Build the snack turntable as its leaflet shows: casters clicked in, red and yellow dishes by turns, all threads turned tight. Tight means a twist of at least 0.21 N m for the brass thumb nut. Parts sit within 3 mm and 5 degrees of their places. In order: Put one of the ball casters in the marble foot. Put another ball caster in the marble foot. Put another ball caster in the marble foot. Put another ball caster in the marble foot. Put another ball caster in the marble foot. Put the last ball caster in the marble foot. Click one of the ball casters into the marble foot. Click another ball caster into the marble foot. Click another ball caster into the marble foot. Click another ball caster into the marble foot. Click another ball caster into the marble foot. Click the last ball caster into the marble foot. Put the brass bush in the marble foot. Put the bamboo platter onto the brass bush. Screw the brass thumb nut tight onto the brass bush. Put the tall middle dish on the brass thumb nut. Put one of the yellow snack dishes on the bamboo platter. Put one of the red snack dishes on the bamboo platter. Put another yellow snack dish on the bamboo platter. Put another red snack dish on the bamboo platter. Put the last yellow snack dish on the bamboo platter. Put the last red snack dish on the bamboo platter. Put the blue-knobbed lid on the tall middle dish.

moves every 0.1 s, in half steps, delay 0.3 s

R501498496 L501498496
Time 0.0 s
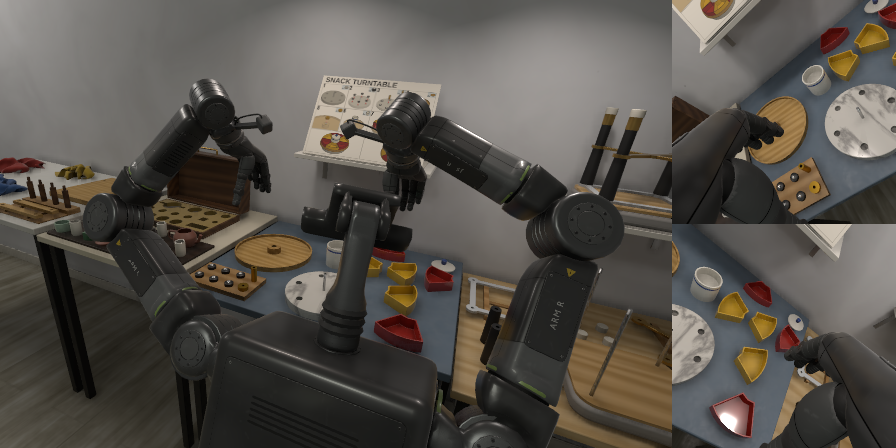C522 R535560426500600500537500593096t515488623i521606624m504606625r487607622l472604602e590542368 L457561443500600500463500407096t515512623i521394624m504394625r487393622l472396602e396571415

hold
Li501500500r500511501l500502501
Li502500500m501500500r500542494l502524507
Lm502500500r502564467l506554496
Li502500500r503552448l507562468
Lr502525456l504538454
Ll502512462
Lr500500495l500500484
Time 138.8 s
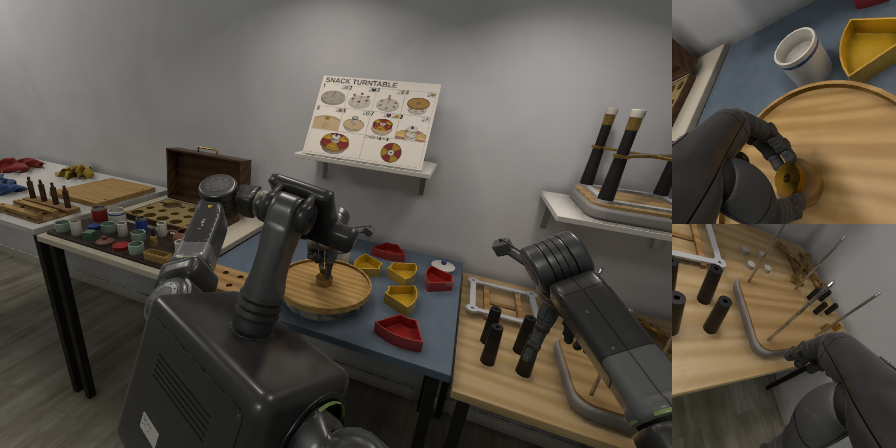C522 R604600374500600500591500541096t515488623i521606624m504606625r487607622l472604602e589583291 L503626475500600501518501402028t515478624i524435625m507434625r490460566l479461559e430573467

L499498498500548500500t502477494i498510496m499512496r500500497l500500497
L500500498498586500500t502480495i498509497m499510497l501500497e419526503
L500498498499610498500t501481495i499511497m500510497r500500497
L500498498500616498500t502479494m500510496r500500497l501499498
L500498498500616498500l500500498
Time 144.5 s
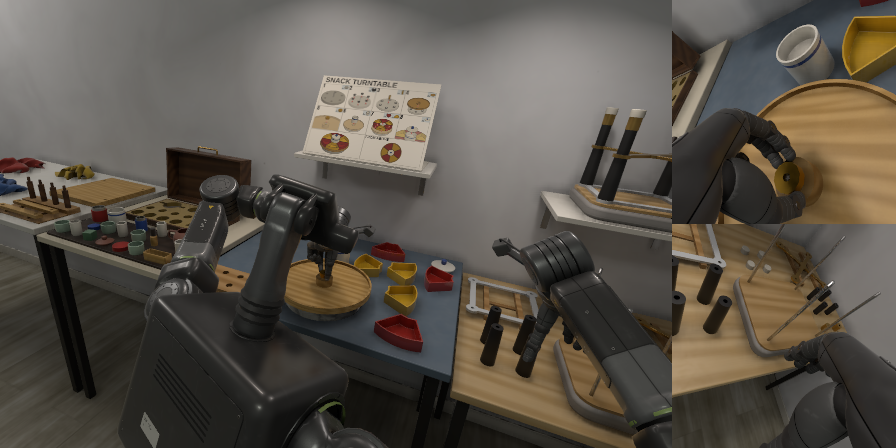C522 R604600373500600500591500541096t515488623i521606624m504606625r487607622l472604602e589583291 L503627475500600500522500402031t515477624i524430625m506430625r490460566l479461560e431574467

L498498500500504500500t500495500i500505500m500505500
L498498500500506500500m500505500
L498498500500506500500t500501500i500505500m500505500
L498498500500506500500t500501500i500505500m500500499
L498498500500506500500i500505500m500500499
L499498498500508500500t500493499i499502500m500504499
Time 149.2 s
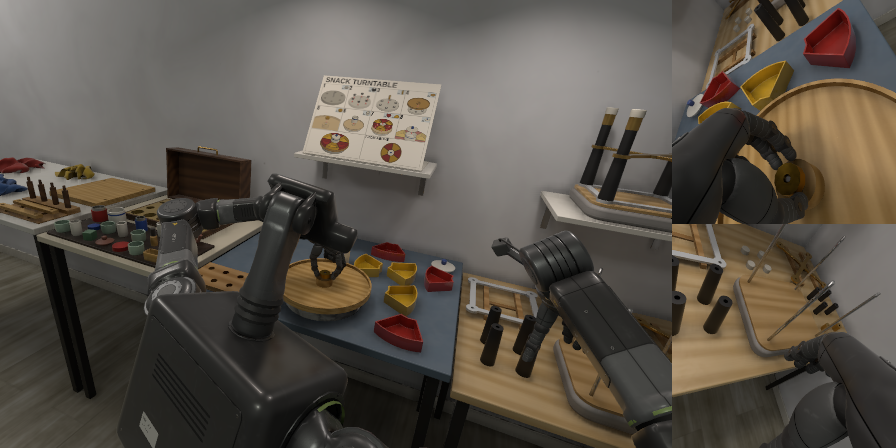C522 R603600374500600500591500541096t515488623i521606624m504606625r487607622l472604602e589583291 L504627475500600500400500491032t517478624i525431625m505431625r490458558l478459552e402590467

L500498500500382500500t500491499m501504499r500500502l501501502
L500498502500378500500t500490499i499504499m500504499r500500499l500500499
L498498501500378500500t500501501i500497501m500498501r500500502l500500502e606448506
L498498501502380500500t501502501i500496501m500497501r500500502l500500502
L498496501501392502500i500496501m500497501r500501503l500500502
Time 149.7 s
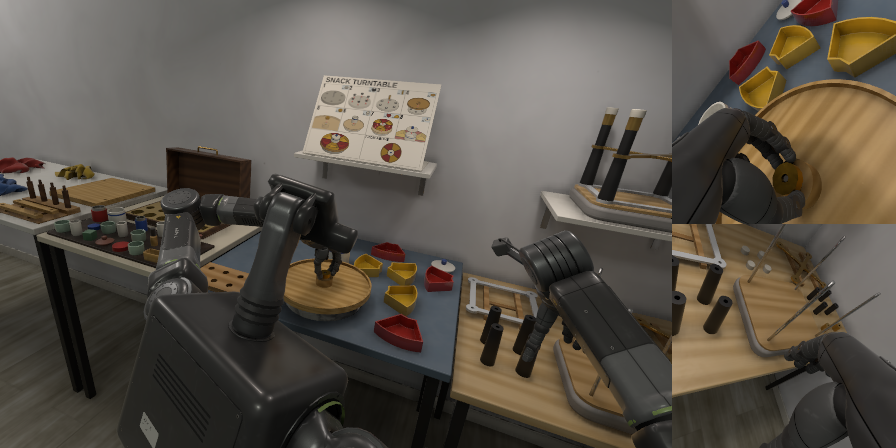C522 R603600374500600500591500541096t515488623i521606624m504606625r487607622l472604602e589583291 L503627475500600500446500416026t514475624i524434625m506433625r490459564l479461557e413581468

L498498500501430502500l500500501
L498498500500470502500
hold
L496498499
hold
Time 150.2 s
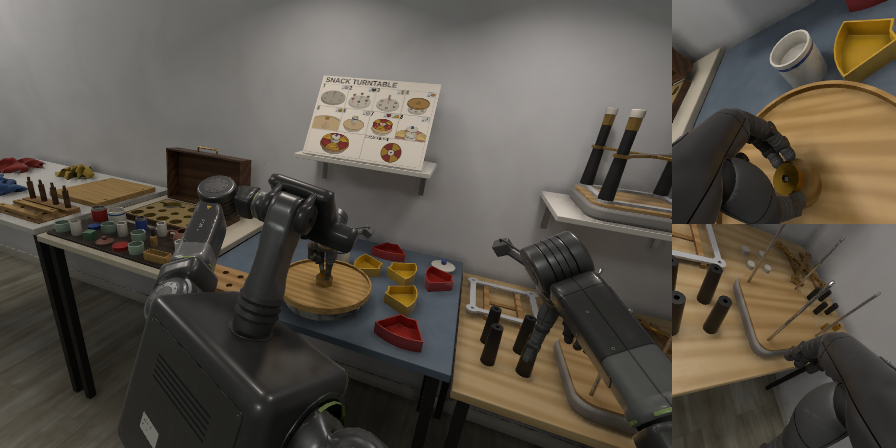C522 R604600374500600500591500541096t515488623i521606624m504606625r487607622l472604602e589583291 L503627475500600501521501402032t515477625i523430626m506430626r490460566l478461559e432574468

hold
L498500500500502500500t500494500i500505500m500505500
L498498500500504500500t500493500i500506500m500506500
L496498499500506500500t500496500i500506500m500506500e494496499
L498498500500506500500t500499499i500506499
L498498500500506500500i500504500m500501499
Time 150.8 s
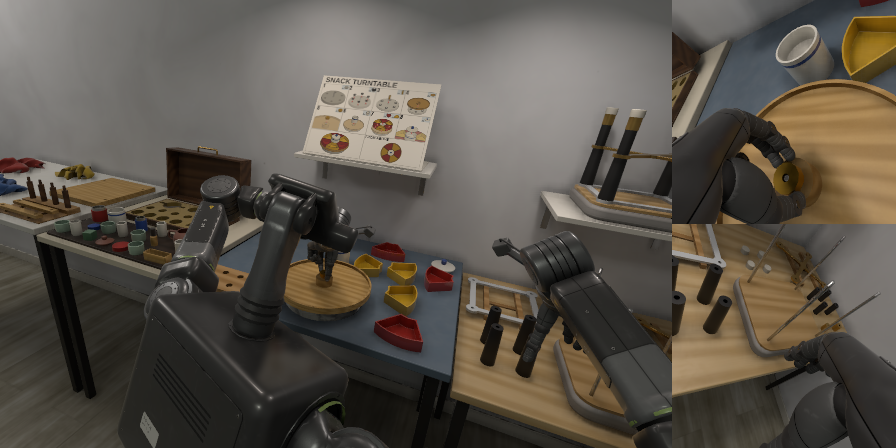C522 R604600373500600500591500541096t515488623i521606624m504606625r487607622l472604602e589583291 L503627475500600501521501402028t515475625i523432626m506432626r490460566l478461559e431574468

L498500500500506500500t501484496i499506498m500507497r500500499l501500499
L499498498500508500500t502471491i498511496m500512495r500500497l501500497
L499498498500516500500t503462485i498516494m499517493
L498498500498546500500i498516494r500500497
L498498500498578500500t502465486m499517492r500500497l501500498
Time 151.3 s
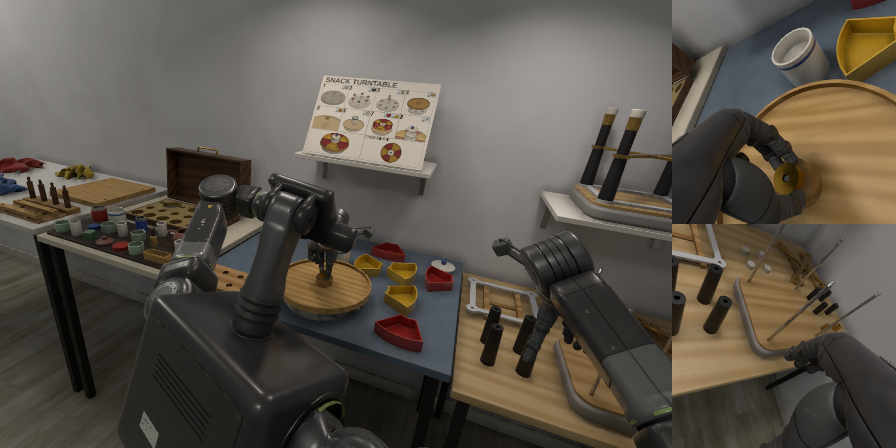C522 R604600374500600500591500541096t515488623i521606624m504606625r487607622l472604602e589583291 L503627475499600501517501401023t516474625i524437626m506435625r490460566l479461559e430574467

L498498500500600498500t502466486r500500497l501499498e405538501
L498498500500606498500r500500497l500499498
L500498500500610498500r500500497l500500498
L500498500500610500500l500500498e428548492
L500498500500606498500
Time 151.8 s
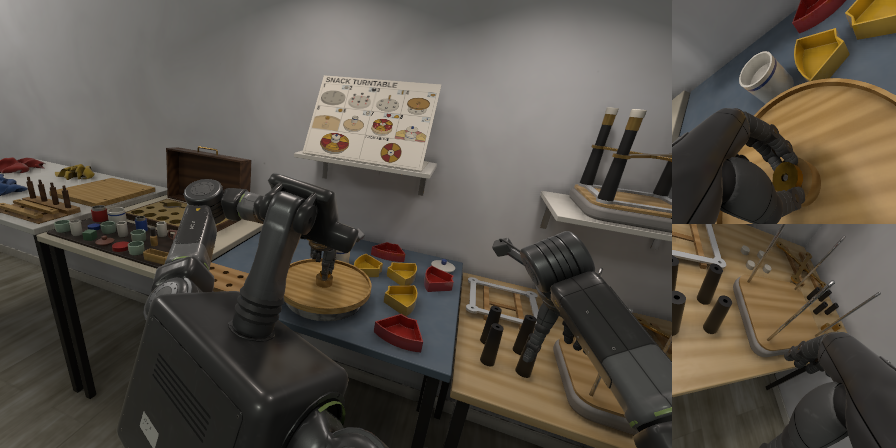C522 R604600373500600500591500541096t515488623i521606624m504606625r487607622l472604602e589583291 L503627475500600500466500406021t516472625i524438625m506435625r491460561l479460555e414580468

L500498500500604498500r499499498l500499498
L502498500500604498500e482528500
L502498500500604498500
L502498500499606498500t501465485m500516493r500498499l500499499
L502500499499606498500
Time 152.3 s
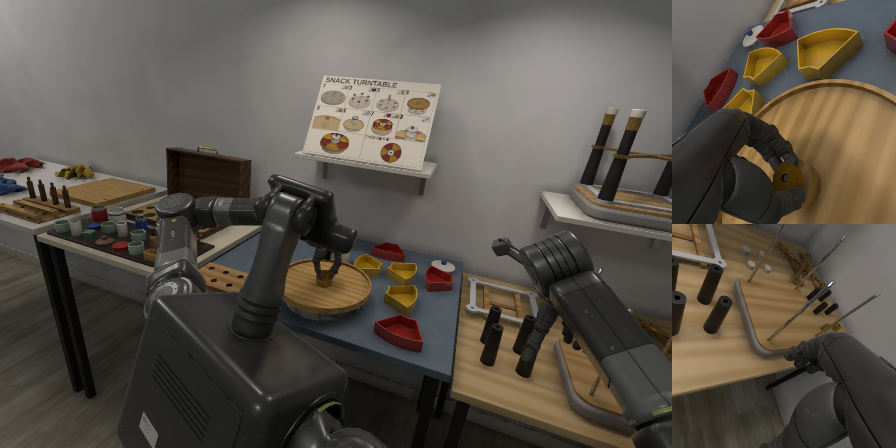C522 R603600374500600500591500541096t515488623i521606624m504606625r487607622l472604602e589583291 L503627474499600500406499465021t517472625i524438625m506436625r490460558l479460552e402589467

L502498499499578498500e536504513
Lt499465485r500498499
L503498497500512498500
hold
Lt497465485
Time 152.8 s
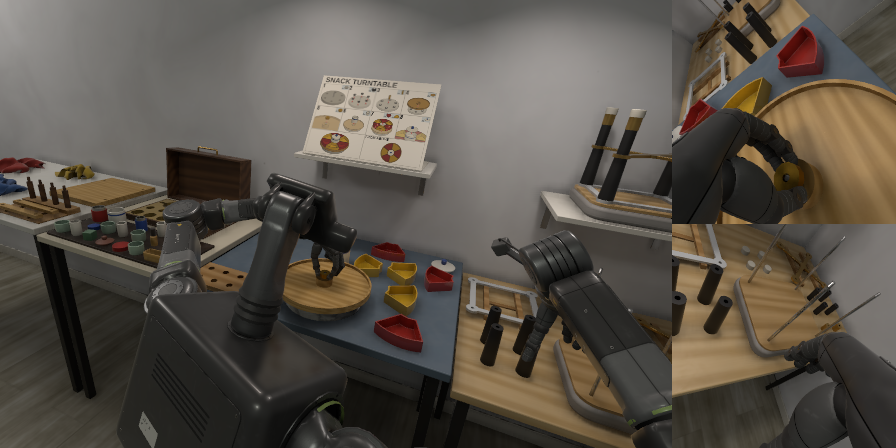C522 R603600374500600500591500541096t515488623i521606624m504606625r487607622l472604602e589583291 L503627475500600500408500538020t519473625i524438625m507436625r490458556l478459551e408591469

hold
L504498499500516500500
L502498499500558500500
L503498497499580498500
L503498497499562498500
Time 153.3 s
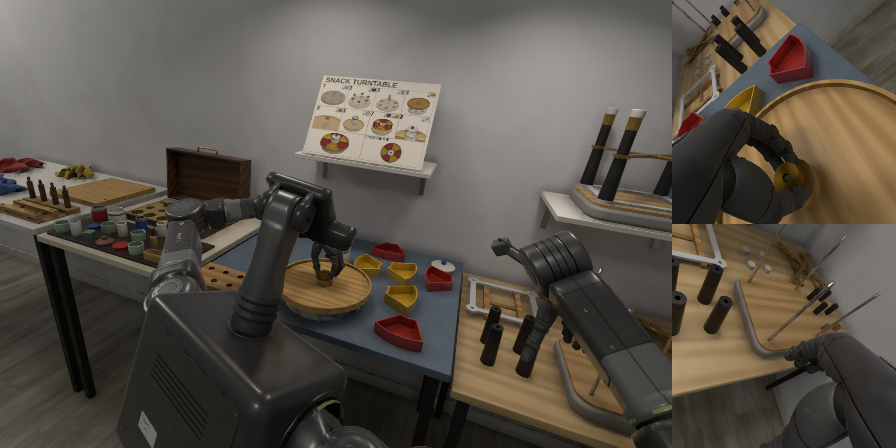C522 R603600374500600500591500541096t515488623i521606624m504606625r487607622l472604602e589583291 L503627474500600500409500541021t518473625i524438625m507436625r490457556l478459551e409592469

Lt495465485m499514494
hold
hold
L505498497498524500500
L505498497498542500500e542496506
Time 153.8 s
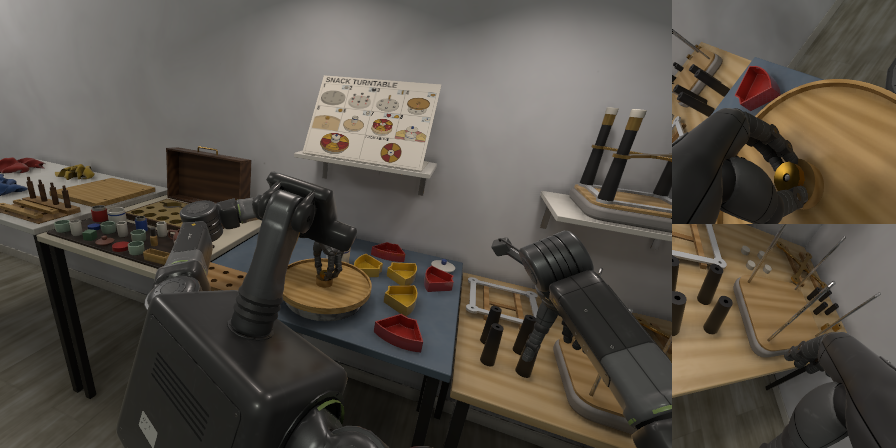C522 R603600374500600500591500541096t515488623i521606624m504606625r487607622l472604602e589583291 L503627474500600500431500572021t519473625i524438625m507436625r490457556l478459551e416593471

L505498497498538500500
hold
hold
hold
Lt495465485
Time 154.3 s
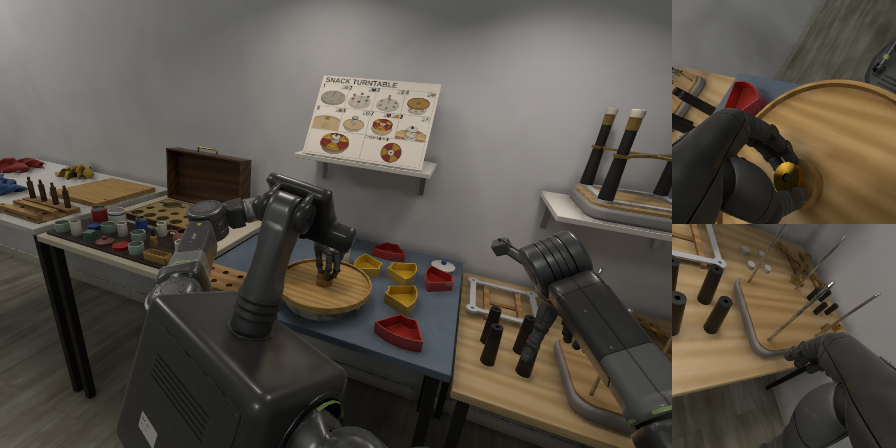C522 R603600374500600500591500541096t515488623i521606624m504606625r487607622l472604602e589583291 L503627474500600500446500584021t518473625i524438625m506436625r490457556l478459551e422592472

L505498495500512498500
L505498495500530498500
L505498495500536500500
hold
L505498495498510500500
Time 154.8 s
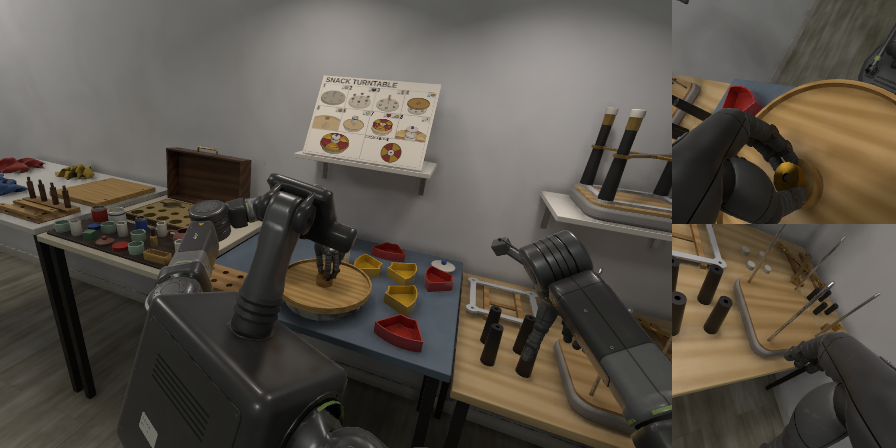C522 R603600374500600500591500541096t515488623i521606624m504606625r487607622l472604602e589583291 L503627474500600500452500588021t517473625i524438625m506436625r490457556l478459551e423592472

hold
hold
L505498495500542500500
L503498495500574500500t494465485e574498502
L503498495498570500500
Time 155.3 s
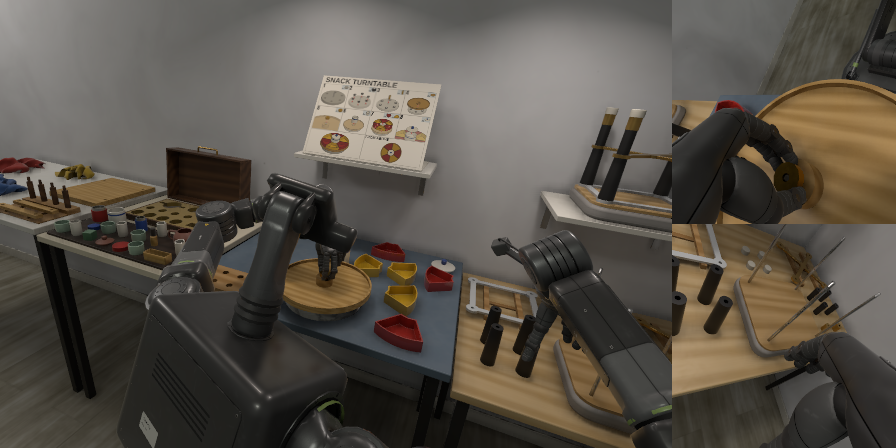C522 R603600374500600500591500541096t515488623i521606624m504606625r487607622l472604602e589583291 L503627474500600500461500592021t518473625i524438625m506436625r490457556l478459551e426592473

hold
L503498495
L503498495500504500500t491465485
hold
L503498495500514500500
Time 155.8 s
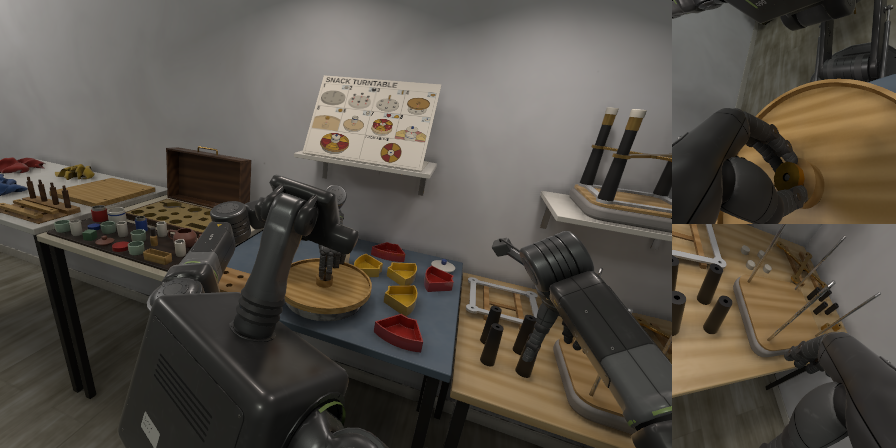C522 R603600374500600500591500541096t515488623i521606624m504606625r487607622l472604602e589584291 L503627475500600500495500600021t519472625i524437625m506436625r490457556l478459551e435592473

L503498495498532500500
L503498495498536500500t490465485
L503498495498524500500e526494496
L503498495500512500500
hold
